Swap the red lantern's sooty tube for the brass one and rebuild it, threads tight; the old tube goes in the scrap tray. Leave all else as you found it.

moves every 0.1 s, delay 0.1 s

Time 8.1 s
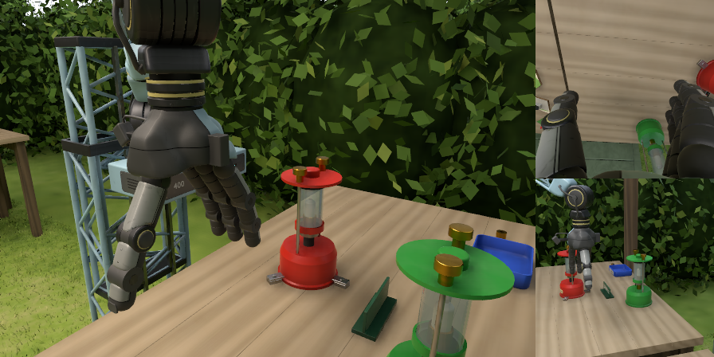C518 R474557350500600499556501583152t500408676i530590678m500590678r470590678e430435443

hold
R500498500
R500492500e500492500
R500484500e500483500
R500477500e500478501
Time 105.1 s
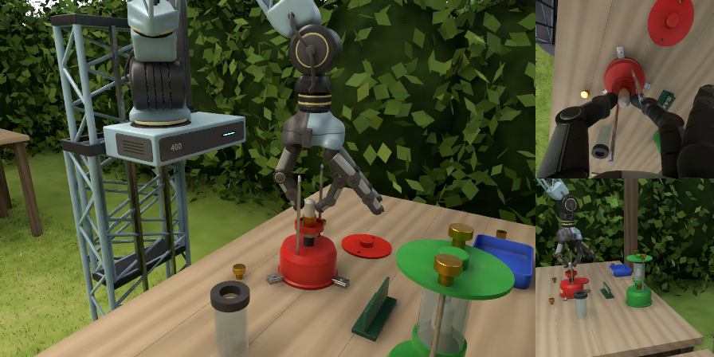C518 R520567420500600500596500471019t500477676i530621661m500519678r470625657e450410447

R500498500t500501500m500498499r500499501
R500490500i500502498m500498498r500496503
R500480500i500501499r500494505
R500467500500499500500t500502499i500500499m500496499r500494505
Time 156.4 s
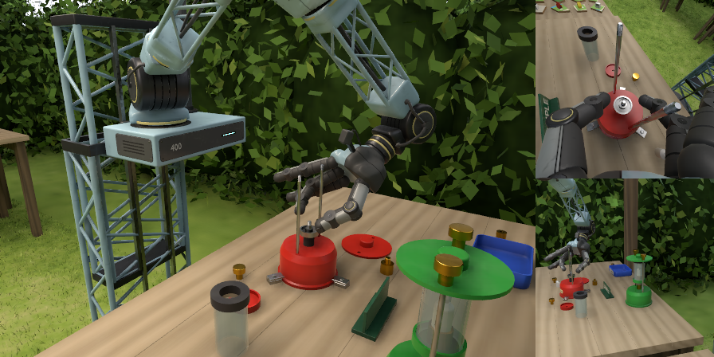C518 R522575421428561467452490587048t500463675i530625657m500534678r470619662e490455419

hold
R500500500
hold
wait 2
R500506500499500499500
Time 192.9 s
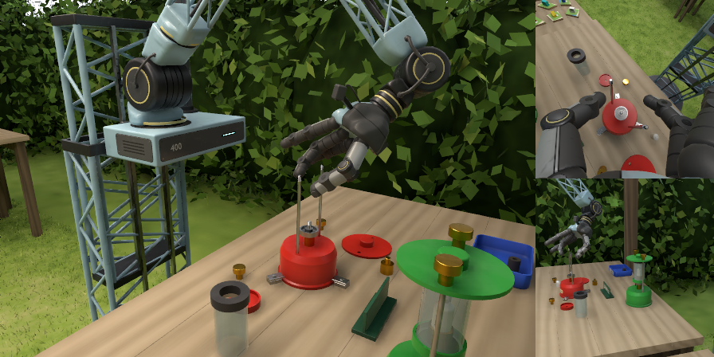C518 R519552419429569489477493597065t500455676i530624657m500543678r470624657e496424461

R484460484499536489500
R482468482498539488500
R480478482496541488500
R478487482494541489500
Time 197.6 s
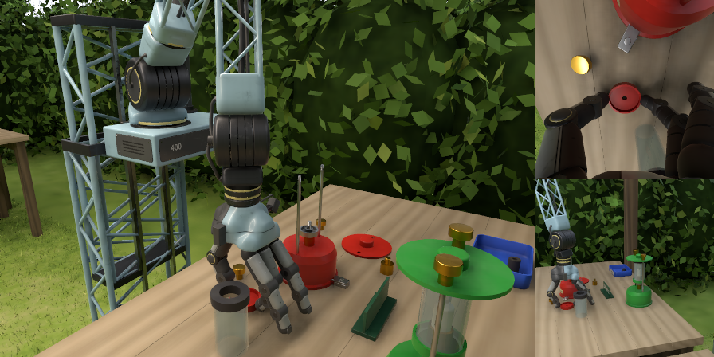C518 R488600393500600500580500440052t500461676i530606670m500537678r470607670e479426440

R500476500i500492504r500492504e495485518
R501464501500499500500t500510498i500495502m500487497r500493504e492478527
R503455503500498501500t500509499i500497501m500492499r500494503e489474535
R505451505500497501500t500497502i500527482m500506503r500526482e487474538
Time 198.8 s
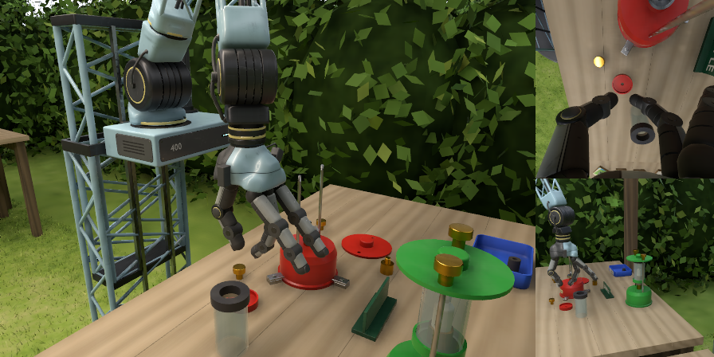C518 R490577395500600500582500442017t500477676i530624657m500517678r470624657e474412458

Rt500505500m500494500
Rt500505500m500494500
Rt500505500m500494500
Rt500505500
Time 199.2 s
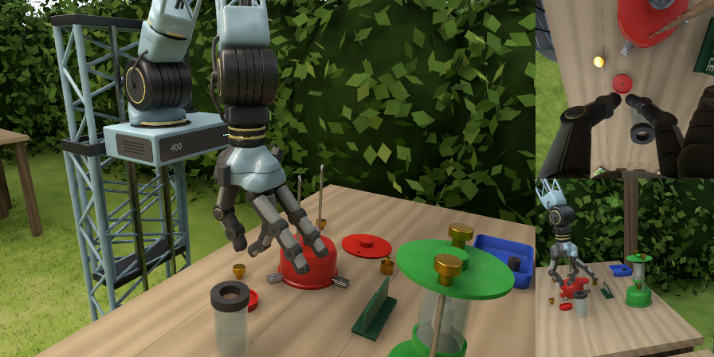C518 R490577395500600500582500442005t500483676i530624657m500510679r470624657e474412458

R500501500t500499500m500506499
R499506500t500495500m500510499
R497513499500501500500t500491500m500513500
R496522498t500489500m500513500
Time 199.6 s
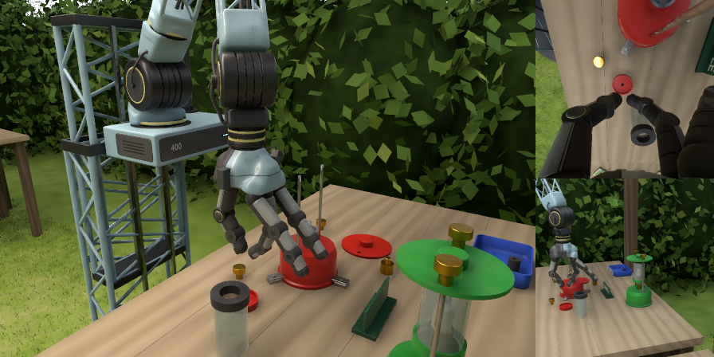C518 R490579395500600500582500442010t500482676i530625657m500515678r470624657e474413458

R494528497500502499500t500488500m500512500
R495530497t500488500m500512500
R495527498500501500500t500488500m500511500
R498520500500501500500t500488500m500511500
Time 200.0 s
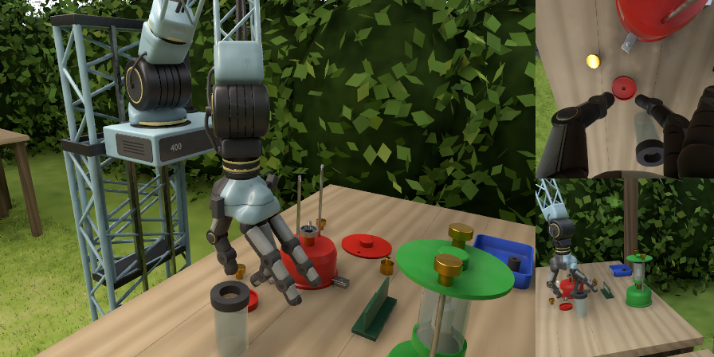C518 R488591394500600500580500440038t500469676i530625657m500530678r470624657e476419448

R499513500t500488500m500511500
R499508500t500490500m500509500
R500504500
R500501500
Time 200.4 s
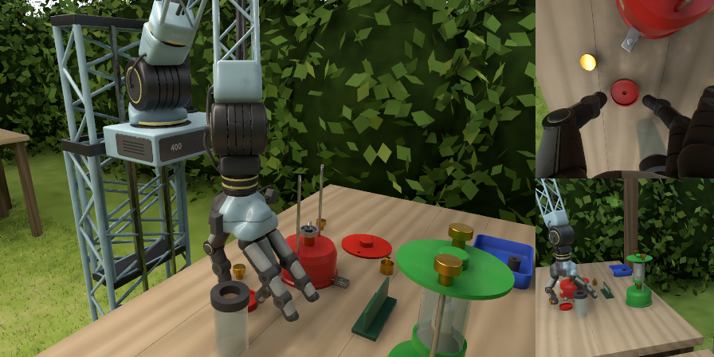C518 R487597394500600500580500440063t500456676i530625657m500542678r470624657e478423443

R500500500
hold
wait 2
R500505500
R500509500
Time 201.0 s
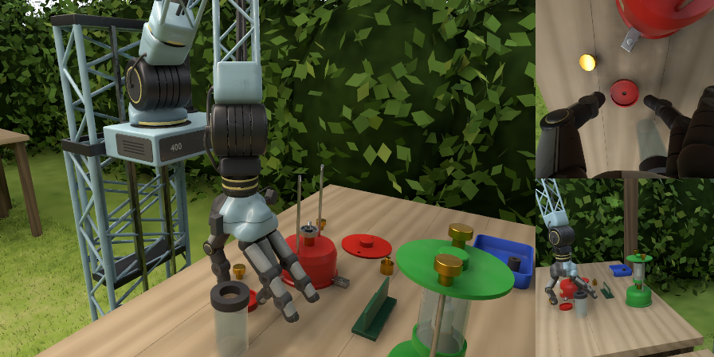C518 R487597394500600500580500440066t500454676i530625657m500543678r470624657e478423443

R500510500
R500509501t500502500m500499500
R500507501t500505500m500495500
R500505500
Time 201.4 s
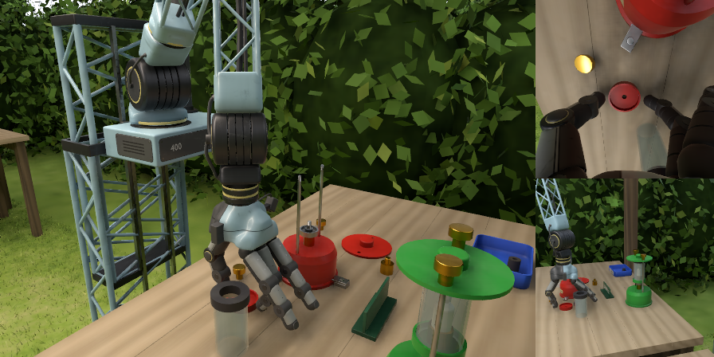C518 R487601394500600500580500440066t500454676i530625657m500543678r470624657e479426440

Rt500505500m500495500
R499502500t500505500
Rt500505500m500496501
Rt500505500m500496501
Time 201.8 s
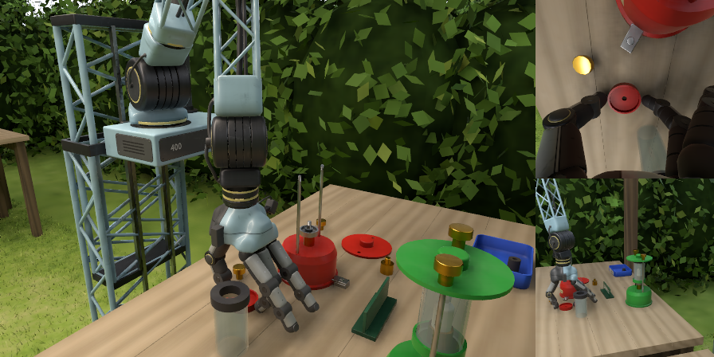C518 R487602394500600500580500440058t500458676i530625657m500540678r470624657e479426439

Rt500506499m500495500
Rt500502500m500498500
Rt500505499i500498501m500492499r500498502
Rt500508498i500494505m500486497r500495504
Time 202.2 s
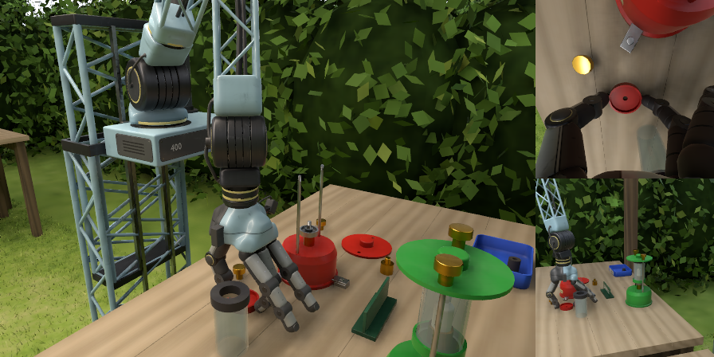C518 R488601394500600500580499440055t500461676i530624657m500539678r470624657e478426439

Rt500510498i500493506m500484497r500492506
R499501500t500510498i500492506m500484497r500492506
R500499500t500510498i500492506r500492506
R500497500i500492506r500492505
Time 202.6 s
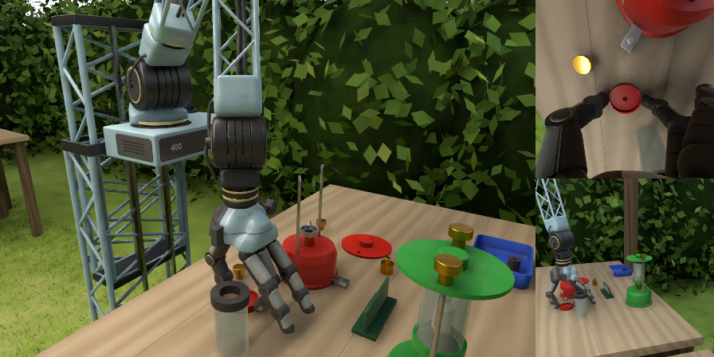C518 R487601394500600500580500440052t500462676i530615665m500537678r470616663e478426439

R500493500i500492505r500492505
R500485500i500492505r500492505
R500476500i500492505
R501464501500499500500i500492504r500494504
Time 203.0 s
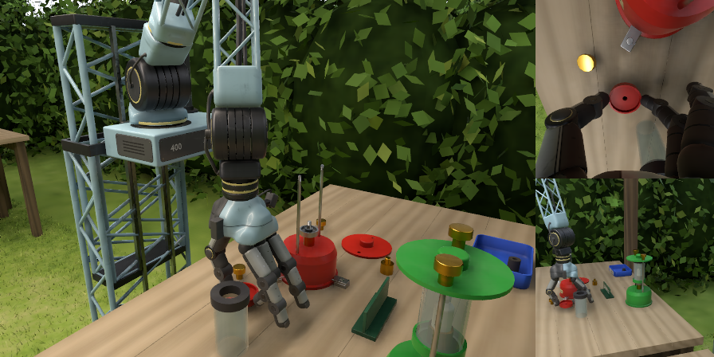C518 R487598394500600500580500440052t500462676i530607670m500537678r470607669e478424441

R503454503500498500500r500494503
R506449505500497500500i500496502r500494503e489473542
R509447507500496500500i500495502r500494503
R513448510500496501500
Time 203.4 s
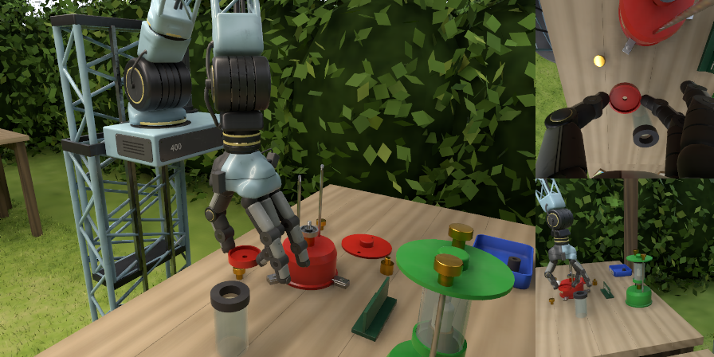C518 R489577395501600499582499443052t500462676i530599675m500537678r470599673e473413456

R515449512500496501500r500496502
R518450515501495501500
R521452516501494500500
R525455519500493500500
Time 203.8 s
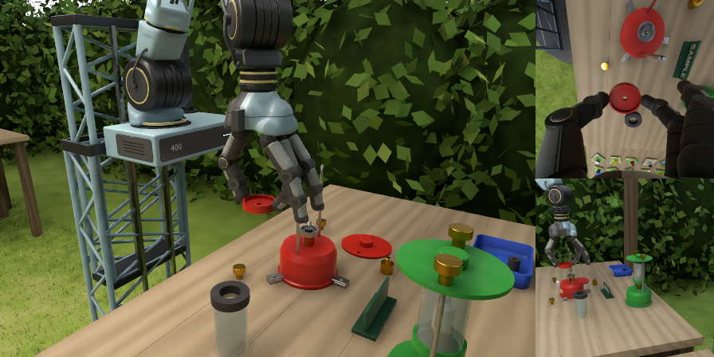C518 R496554401500600499586499449052t500462676i530595676m500537678r470595675e464403474

R528458521500493501500
R530465524501492501500
R532474525501492500500
R529490524501492500500
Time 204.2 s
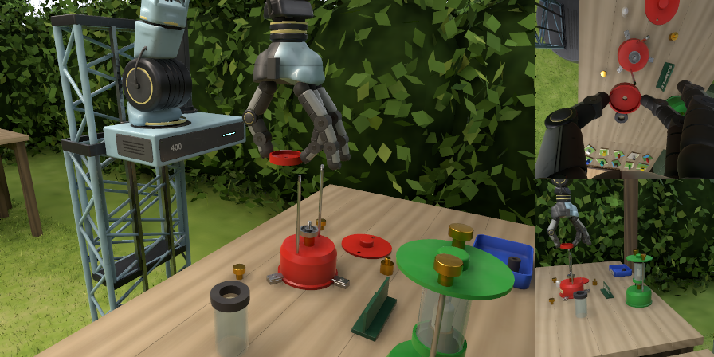C518 R509537411500600499591499459052t500462676i530595676m500537678r470595676e455398485

R525506521500493500500
R520526515500494500500
R514541510501495499500
R507550505501496499500
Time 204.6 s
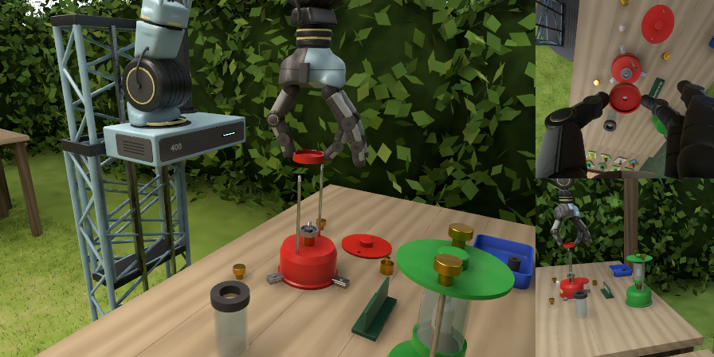C518 R518540419500600499594500467052t500462676i530595676m500537678r470595676e459399487

R502551502
R500544501
R499535500
R499524500
